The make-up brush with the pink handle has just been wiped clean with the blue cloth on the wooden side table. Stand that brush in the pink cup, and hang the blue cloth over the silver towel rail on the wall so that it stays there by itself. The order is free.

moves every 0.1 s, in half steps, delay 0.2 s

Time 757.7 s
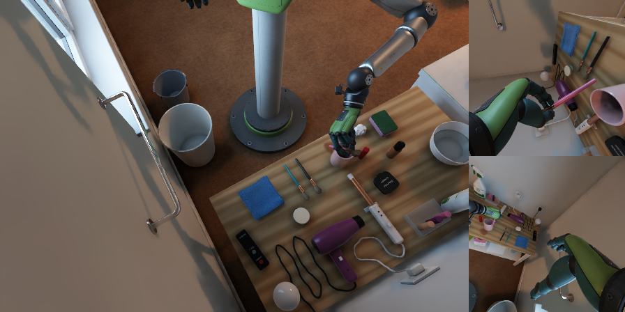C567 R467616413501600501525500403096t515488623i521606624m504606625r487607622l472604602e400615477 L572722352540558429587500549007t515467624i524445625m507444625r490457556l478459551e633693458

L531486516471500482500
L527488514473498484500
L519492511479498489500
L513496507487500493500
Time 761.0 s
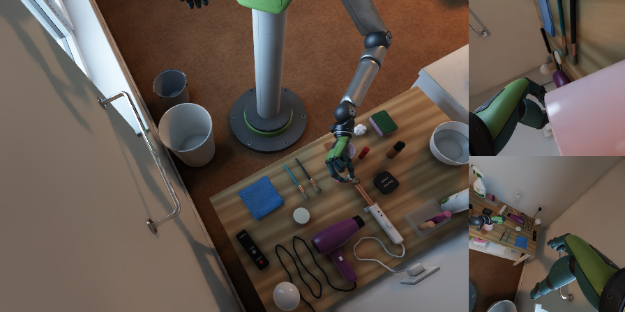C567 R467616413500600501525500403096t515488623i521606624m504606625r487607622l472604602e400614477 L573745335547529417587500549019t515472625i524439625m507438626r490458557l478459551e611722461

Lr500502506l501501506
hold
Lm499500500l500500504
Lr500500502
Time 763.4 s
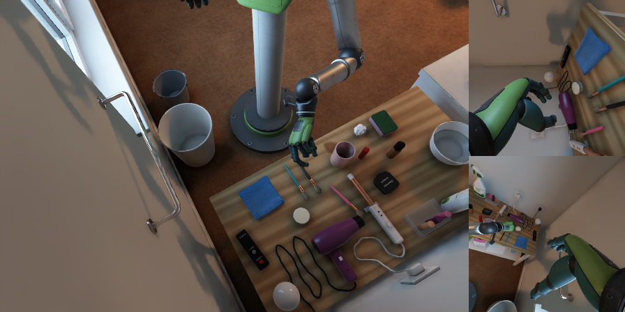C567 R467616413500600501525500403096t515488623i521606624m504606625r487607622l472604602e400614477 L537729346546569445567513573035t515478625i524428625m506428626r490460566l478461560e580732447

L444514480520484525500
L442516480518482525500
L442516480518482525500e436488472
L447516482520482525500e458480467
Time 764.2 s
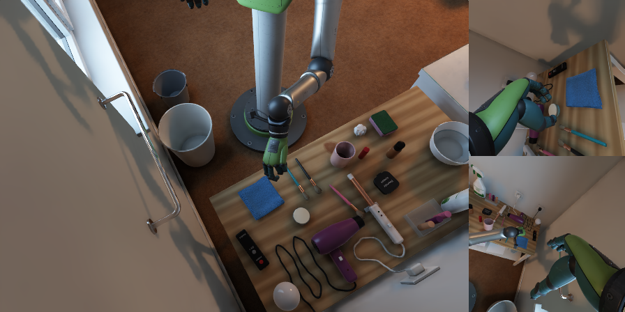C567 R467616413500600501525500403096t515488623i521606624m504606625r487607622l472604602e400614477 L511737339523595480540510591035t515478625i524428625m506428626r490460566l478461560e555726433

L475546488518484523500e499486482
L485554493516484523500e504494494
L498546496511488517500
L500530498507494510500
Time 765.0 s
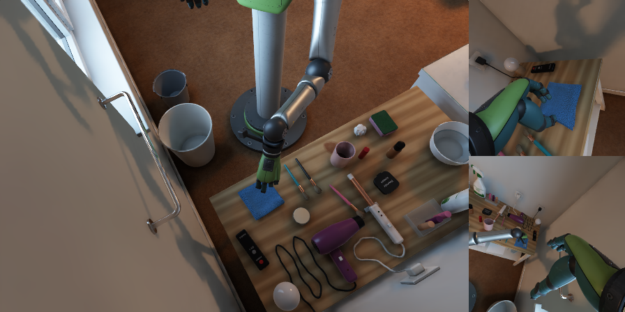C567 R467616413500600501525500403096t515488623i521606624m504606625r487607622l472604602e400614477 L503752336500600500522500598035t515478625i524428625m506428626r490460566l478461560e554724430

L500502500
L500512500
L500526500
L498544500
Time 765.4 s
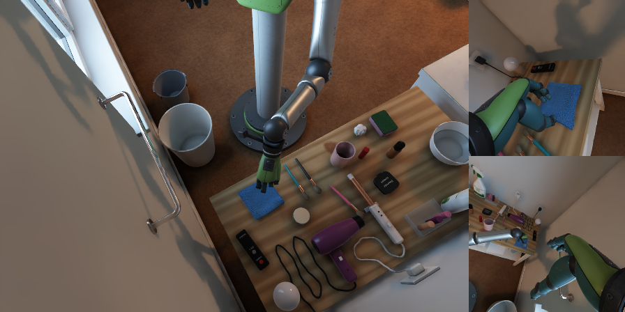C567 R467616413500600501525500403096t515488623i521606624m504606625r487607622l472604602e400614477 L503752336500600500522500598035t515478625i524428625m506428626r490460566l478461560e554724430

L498556500
L498552500
L500542500
L500534500
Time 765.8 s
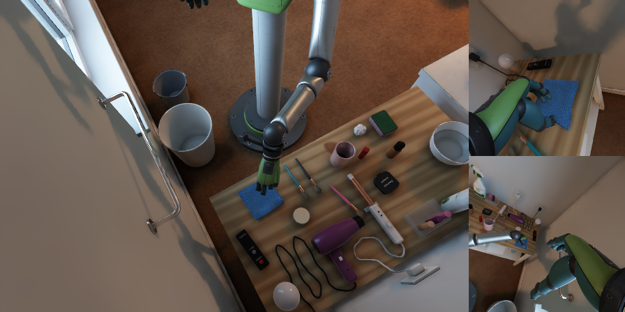C567 R467616413500600501525500403096t515488623i521606624m504606625r487607622l472604602e400614477 L502762336500600500522500598035t515478625i524428625m506428626r490460566l478461560e553725432

L500530500e510500497
L500522500e514496493
L502518500e512496495
hold
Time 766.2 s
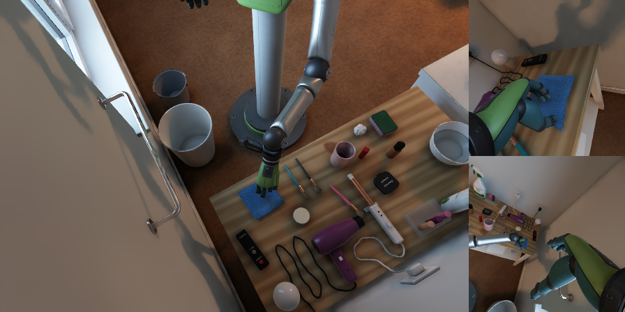C567 R467616413500600501525500403096t515488623i521606624m504606625r487607622l472604602e400614477 L502770336500600500522500598035t515478625i524428625m506428626r490460566l478461560e555725432

L500504500
hold
hold
Lt501496500i500502500m500503500
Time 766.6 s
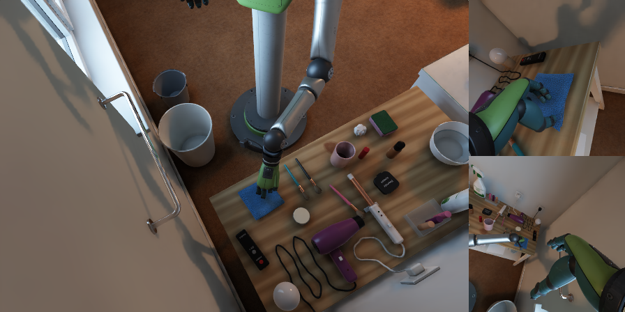C567 R467616413500600501525500403096t515488623i521606624m504606625r487607622l472604602e400614477 L502771336500600500522500598035t514478625i524429625m506428626r490460566l478461560e555725431

Lt501494500i500505500m500505500
Lm500505500
Lt500494500i500505500m500506500
Lt500494500i500505500m500506500
Lt500494500i500505500m500506500
Lt501494500i500505500m500506500
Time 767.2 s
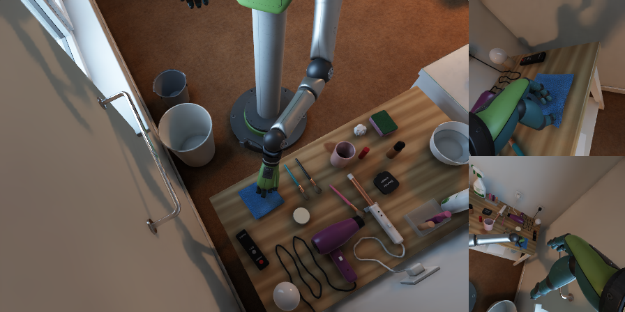C567 R467616413500600501525500403096t515488623i521606624m504606625r487607622l472604602e400614477 L502771336500600500522500598023t514473625i524435625m506435626r490460566l478461560e555725431

Lt501493499i500505500m500506499
Lt501492499i500505500m500506499
Li500506500m500506500
Lt500494500i500506500
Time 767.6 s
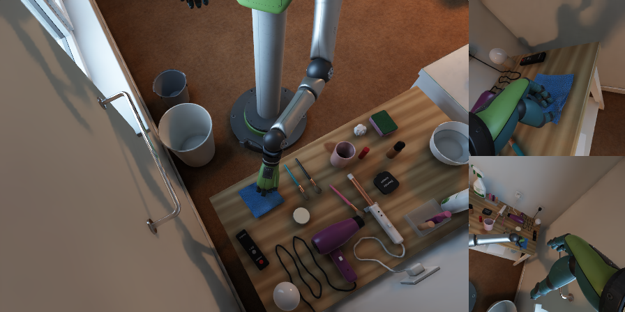C567 R467616413500600501525500403096t515488623i521606624m504606625r487607622l472604602e400614477 L502771336500600500522500598011t515467625i524440626m506442625r490460566l478461560e555725431

Lt500494500i500506500m500505500
Lt500494499i499507499m500506499
Lt501492499i499507499m500506499
Lt501496499i499507498m500506499
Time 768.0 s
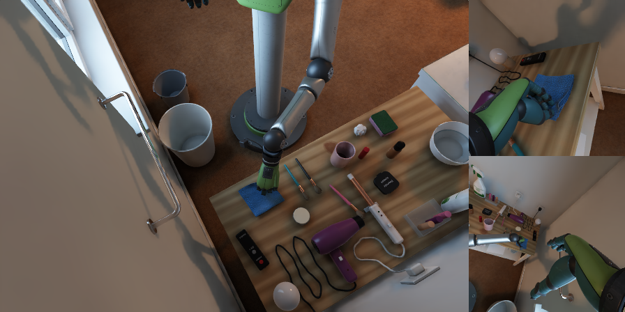C567 R467616413500600501525500403096t515488623i521606624m504606625r487607622l472604602e400614477 L502771336500600500522500598002t514464625i524447626m506447626r490460566l478461560e555725431

Lt501489497i499504498m500504498
Lt503476491i497509496m499509494r500500498l501500498
Lt504466485i495514494m498514491r500500497
Lt505464483i495516493m498516491l501500497
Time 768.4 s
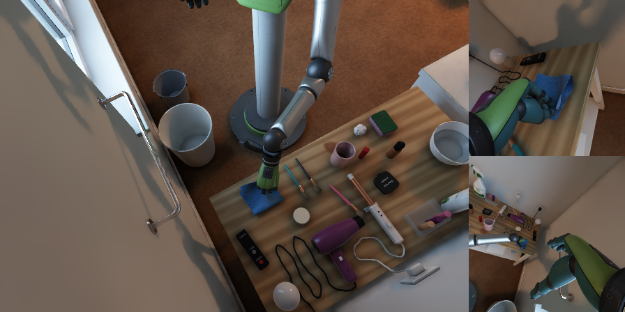C567 R467616413500600501525500403096t515488623i521606624m504606625r487607622l472604602e400614477 L502771336500600500522500598000t514463625i524449625m506449626r490460565l478461559e555725431

Lr500500497
Lm498515491r500500497l501500498
Ll500500498
Lr500500497l500500498
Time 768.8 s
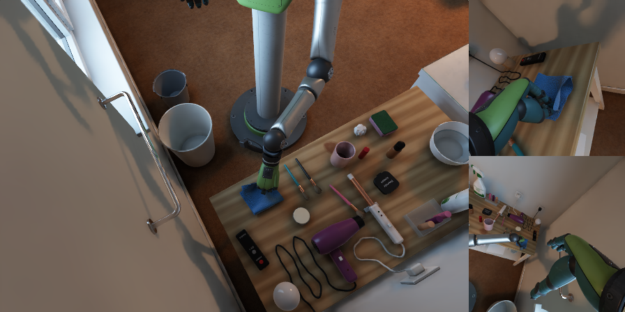C567 R467616413500600501525500403096t515488623i521606624m504606625r487607622l472604602e400614477 L502771336500600500522500598000t513461625i524451625m506450625r490460561l479460556e555725431

Ll500500498
L502502502r500499497l500499498
L502490502l500499498
L502474500l500499498
L500454498498502500500r500499499
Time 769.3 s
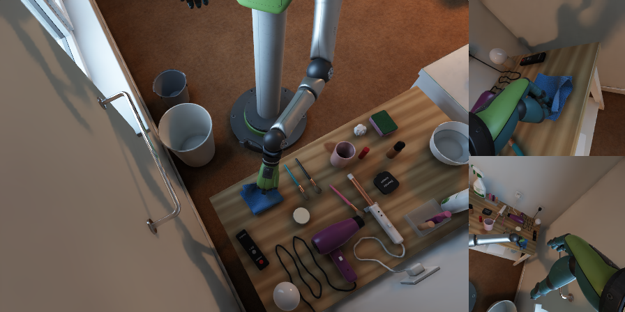C567 R467616413500600501525500403096t515488623i521606624m504606625r487607622l472604602e400614477 L502771336500600500522500598000t513460625i525452625m506450625r490460558l479460553e555725431

L500436496496504502500l500499499
L499418492492508507500r499499499
L499402490489510509500r499499499
L499396490487512511500r500499499
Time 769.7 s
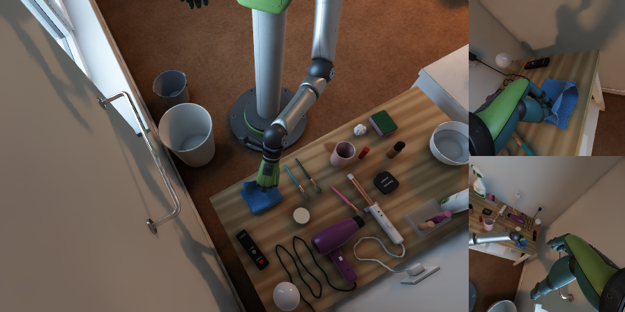C567 R467616413500600501525500403096t515488623i521606624m504606625r487607622l472604602e400614477 L502759336499600498524503597000t513460625i524452625m506450625r490459557l478459551e558724430

L499392488485512511500r500499499
L499394490487512511500
L497396490487512511500
L497394490485512511500
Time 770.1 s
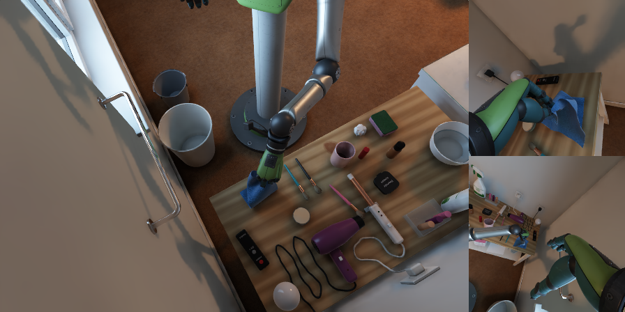C567 R467616413501600501525500403096t515488623i521606624m504606625r487607622l472604602e400615477 L502736333490599487532515594000t513460625i524452625m506450625r490457556l478458551e562721426

L497396492485512511500
L496396494485514511500
L496396498485514511500
L494396500485514511500
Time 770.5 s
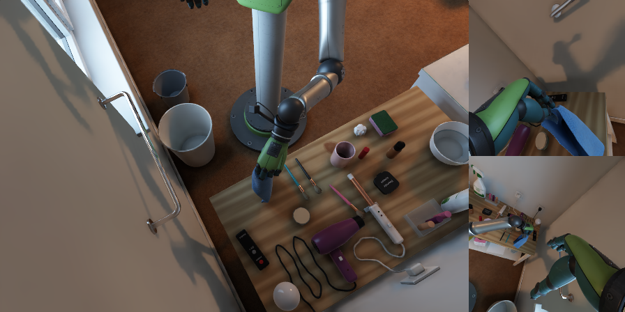C567 R467616413500600501525500403096t515488623i521606624m504606625r487607622l472604602e400614477 L501713331480595478539529588000t513460625i524452625m506450625r490457556l478458551e563716421

L494394500483514513500
L492402503483514513500
L492410505485512511500
L494434502491508509500
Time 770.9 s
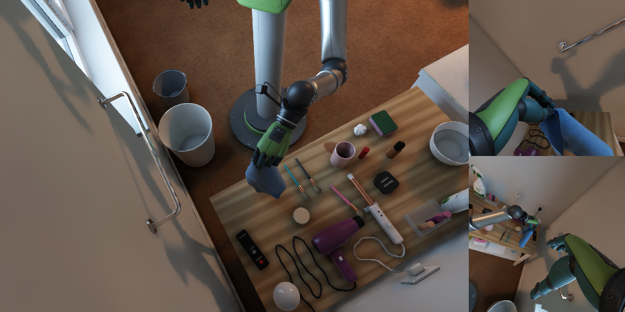C567 R467616413500600501525500403096t515488623i521606624m504606625r487607622l472604602e400614477 L499689331469590469544543579000t513460625i524452625m506450625r490457556l478458551e564710417

L498460500494506506500
L500482500496504502500
hold
L498500500
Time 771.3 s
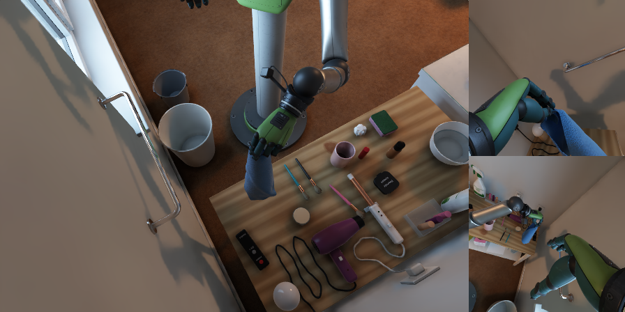C567 R467616413500600501525500403096t515488623i521606624m504606625r487607622l472604602e400614477 L498677331462586465546551573000t513460625i524453625m506450625r490457556l478458551e564707414

hold
L500500500
hold
hold
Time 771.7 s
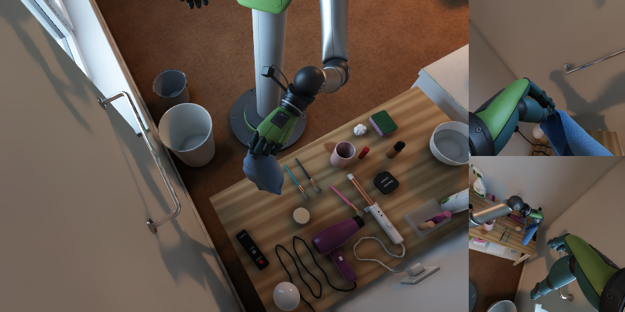C567 R467616413500600501525500403096t515488623i521606624m504606625r487607622l472604602e400614477 L497676331462586464547551572000t513460625i524453625m506450625r490457556l478458551e563707414

hold
hold
hold
hold
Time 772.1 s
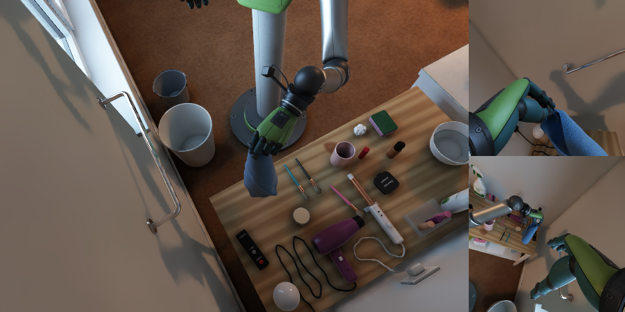C567 R467616413500600501525500403096t515488623i521606624m504606625r487607622l472604602e400614477 L497676331462586464547551572000t513460625i524453625m506450625r490457556l478458551e563707414

hold
hold
hold
hold
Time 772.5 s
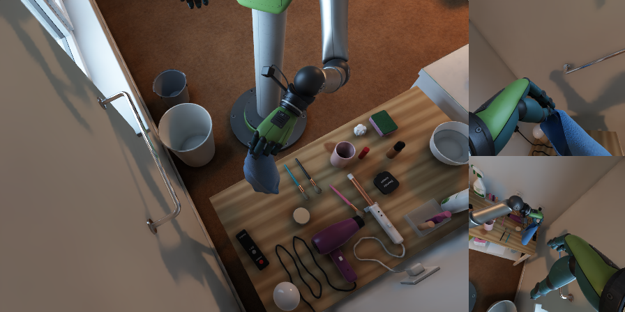C567 R467616413500600501525500403096t515488623i521606624m504606625r487607622l472604602e400614477 L497676331462586464547551572000t513460625i524453625m506450625r490457556l478458551e563707414

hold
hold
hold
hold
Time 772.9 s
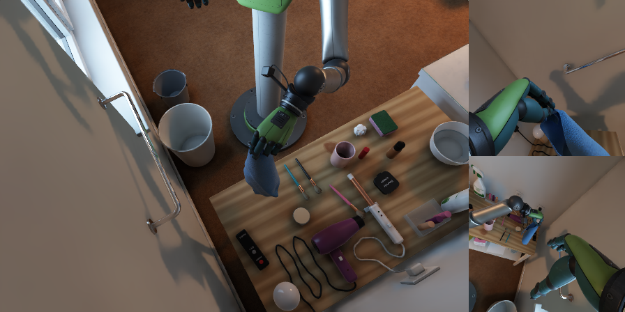C567 R467616413500600501525500403096t515488623i521606624m504606625r487607622l472604602e400614477 L497676331462586464547551572000t513460625i524453625m506450625r490457556l478458551e563707414

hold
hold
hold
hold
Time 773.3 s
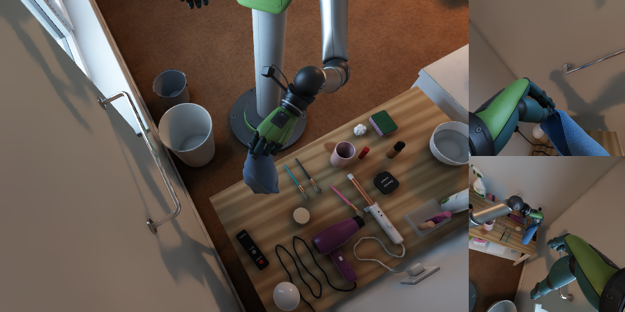C567 R467616413500600501525500403096t515488623i521606624m504606625r487607622l472604602e400614477 L497676331462586464547551572000t513460625i524453625m506450625r490457556l478458551e563707414

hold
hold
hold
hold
